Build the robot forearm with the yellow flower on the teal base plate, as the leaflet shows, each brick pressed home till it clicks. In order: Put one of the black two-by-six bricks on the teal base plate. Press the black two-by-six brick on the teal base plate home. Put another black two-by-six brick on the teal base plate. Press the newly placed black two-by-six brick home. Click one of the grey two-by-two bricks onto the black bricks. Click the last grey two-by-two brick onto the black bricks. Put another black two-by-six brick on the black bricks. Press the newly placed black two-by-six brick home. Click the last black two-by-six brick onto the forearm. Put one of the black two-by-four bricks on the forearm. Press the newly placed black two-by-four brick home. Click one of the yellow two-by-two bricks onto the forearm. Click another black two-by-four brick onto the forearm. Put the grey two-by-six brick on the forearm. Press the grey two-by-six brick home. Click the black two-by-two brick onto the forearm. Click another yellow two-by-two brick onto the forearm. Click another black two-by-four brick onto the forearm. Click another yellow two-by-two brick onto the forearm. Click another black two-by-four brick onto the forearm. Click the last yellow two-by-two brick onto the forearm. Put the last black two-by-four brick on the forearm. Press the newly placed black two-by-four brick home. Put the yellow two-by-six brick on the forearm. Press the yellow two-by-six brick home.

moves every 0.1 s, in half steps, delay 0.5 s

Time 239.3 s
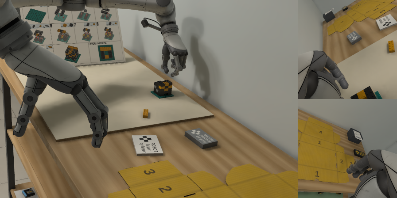C523 R472579399500600500600500499103t509490633i525612635m507613635r489613631e374530351 L530627610494600492448504585015t516471622i518428623m507453580r489457571e436568632

L456514396503544494500t500501501e517508486
L457518398503544494500e522516480
L460522412500536494500e521520481
L466528426499528496500e517522483
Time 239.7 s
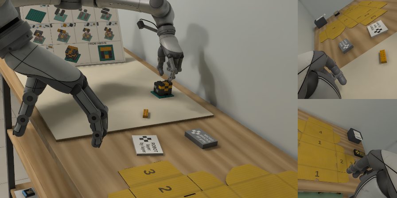C523 R472579399500600500600500499103t509490633i525612635m507613635r489613631e374530351 L525626600495600494455503589030t514481623i516417625m507453580r489457571e433567634

L473530444499520499500e518522481
L479530458500512500500
L487526471499506499500
L490520482
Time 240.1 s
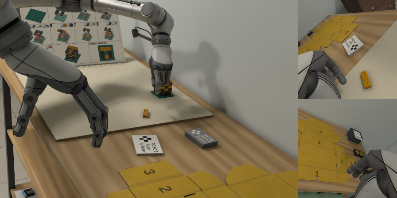C523 R472579399500600500600500499103t509490633i525612635m507613635r489613631e374530351 L516629578498600498484502599034t514484625i516415626m507453580r489457571e435569633

L493510493500500500500
hold
hold
hold
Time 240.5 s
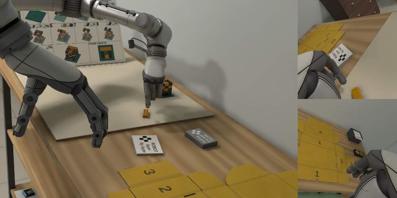C523 R472579399500600500600500499103t509490633i525612635m507613635r489613631e374530351 L511637564500600498501502600033t514483625i516415626m507453580r489457571e438573630

L499512501
L499524504
L499524504
L499516504
L497510503
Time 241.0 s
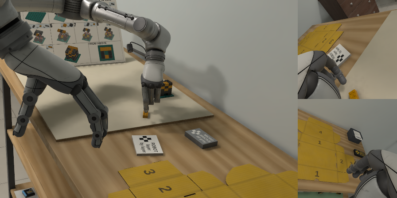C523 R472579399500600500600500499103t509490633i525612635m507613635r489613631e374530351 L510639562500600498501502600033t514484625i516415626m507453580r489457571e438574629

L497506500t500499498i500502498
Lt501495497i500505497
hold
Li501504499
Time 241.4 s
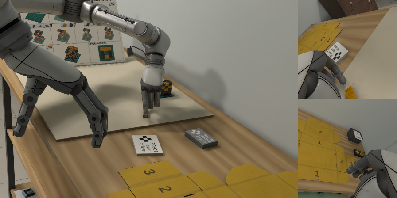C523 R472579399500600500600500499103t509490633i525612635m507613635r489613631e374530351 L510642562500600498501502600034t514484625i516415626m507453580r489457571e438577629

Lt500499500i500504500
Li501505500
Lt500498500i500505500
L499500501t499500500i500501499
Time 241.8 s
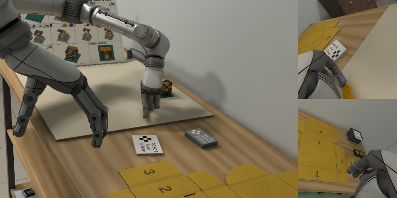C523 R472579399500600500600500499103t509490633i525612635m507613635r489613631e374530351 L510644562500600498501502600031t514482623i516417625m507453580r489457571e438578629

Lt500497500i500503499m500500498r500500498
Lt500496500i501504499m500500497r500500497
L499498501t500495499i501505499m500500496r500500497
L499486501t500495499i501506499m500500497r500500497
